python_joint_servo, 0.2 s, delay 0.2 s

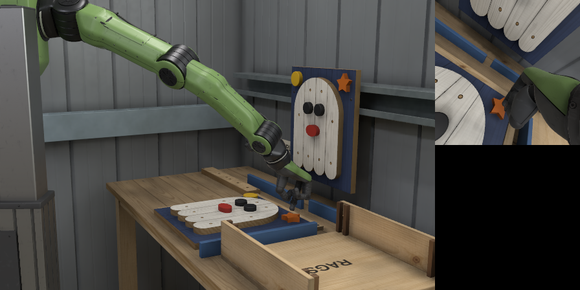R joints -53 59 31 23 112, -28 -763 57, -3 4 -100, 44 -89 -5, 0, tips 21 45 80, 17 48 125, 6 44 75, -10 40 66. Torso joints 869. Base. Camera -1381 -568 486, 98 0 -19, 0 -100 0
arm.servo_j([-0.923, 1.034, 0.544, 0.393, 1.963])
arm.gripper.move(0.000)
arm.move_thumb(0.021, 0.045, 0.080)
arm.move_index(0.017, 0.048, 0.125)
arm.move_middle(0.006, 0.044, 0.075)
arm.move_ring(-0.010, 0.040, 0.066)
torso.move(0.869)
base.move(0.000, 0.000, 0.000)

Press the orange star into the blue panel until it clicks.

arm.servo_j([-0.840, 0.995, 0.468, 0.424, 1.897])
arm.move_ring(-0.010, 0.040, 0.067)
